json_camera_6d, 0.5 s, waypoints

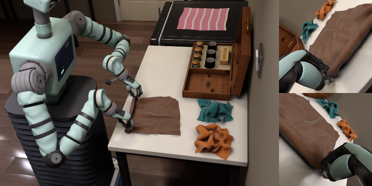R -57 153 1523, 10 77 63, 98 2 -18, 0, tips 12 40 102, 18 44 104, 4 45 104. L -21 19 1684, 11 77 63, -94 -12 31, 0, tips 12 -35 103, 17 -46 105, 4 -44 104. Base. Camera 1087, -10 -77 -62
{"right": {"position": [-0.057, 0.153, 1.523], "rotation": [0.145, -0.634, 0.760, 0.984, 0.015, -0.175], "gripper": 0.000, "thumb": [0.012, 0.040, 0.102], "index": [0.018, 0.044, 0.104], "middle": [0.004, 0.045, 0.104]}, "left": {"position": [-0.021, 0.019, 1.684], "rotation": [-0.317, 0.625, -0.714, -0.943, -0.124, 0.310], "gripper": 0.000, "thumb": [0.012, -0.035, 0.103], "index": [0.017, -0.046, 0.105], "middle": [0.004, -0.044, 0.104]}, "base": [0.000, 0.000, 0.000]}

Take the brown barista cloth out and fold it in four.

{"right": {"position": [-0.045, 0.124, 1.495], "rotation": [0.110, -0.635, 0.765, 0.989, -0.006, -0.148], "gripper": 0.000, "thumb": [0.016, 0.062, 0.089], "index": [0.016, 0.028, 0.096], "middle": [0.004, 0.037, 0.100]}, "left": {"position": [-0.014, -0.011, 1.656], "rotation": [-0.309, 0.625, -0.717, -0.946, -0.126, 0.298], "gripper": 0.000, "thumb": [0.017, -0.060, 0.090], "index": [0.016, -0.026, 0.095], "middle": [0.004, -0.037, 0.100]}, "base": [0.000, 0.000, 0.000]}
